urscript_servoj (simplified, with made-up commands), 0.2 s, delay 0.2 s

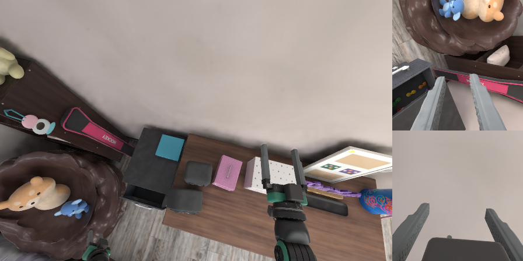R joints 5 -22 142 0 -38 6, 376 -232 1386, 99 -8 -14, -10 -99 -11, 80. L joints 87 -29 97 28 -34 -133, 77 423 1036, 29 57 -77, 36 68 64, 34. Torso joints 629. Base. Camera 256 2 1839, 36 1 -93, 3 -100 0
right: servoj([0.0883, -0.3872, 2.4828, 0.0042, -0.6653, 0.1070])
right: rq_move(0)
left: servoj([1.5124, -0.5101, 1.6891, 0.4910, -0.5868, -2.3277])
left: rq_move(147)
set_torso([0.629])
set_base([0.000, 0.000, 0.0000])

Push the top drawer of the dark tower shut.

right: servoj([0.0864, -0.3871, 2.4825, -0.0024, -0.6650, 0.1124])
left: servoj([1.5166, -0.5102, 1.6888, 0.4996, -0.5890, -2.3380])
set_base([0.012, 0.000, -0.0799])
